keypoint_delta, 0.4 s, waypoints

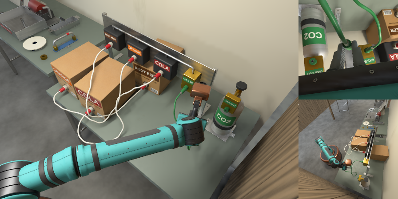R 194 773 527, 22 67 71, -95 -1 31, 17. Base. Camera 1800, 1 78 63, 100 -1 0

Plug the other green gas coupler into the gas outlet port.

R577504506537499469576500471 B500500500
